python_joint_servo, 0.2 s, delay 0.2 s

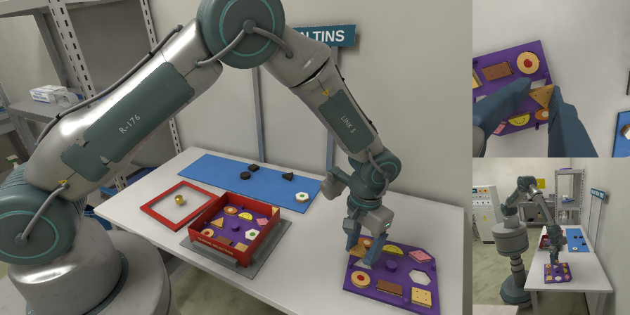R joints 55 52 93 8 37 -23, 388 -469 50, 5 7 -100, 61 79 9, 36. Torso joints 231. Base. Camera -177 -444 611, 80 37 -48, 36 -93 -11
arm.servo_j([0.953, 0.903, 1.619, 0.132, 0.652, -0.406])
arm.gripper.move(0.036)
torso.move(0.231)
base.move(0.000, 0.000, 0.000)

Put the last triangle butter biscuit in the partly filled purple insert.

arm.servo_j([0.966, 0.921, 1.590, 0.117, 0.661, -0.437])
arm.gripper.move(0.033)
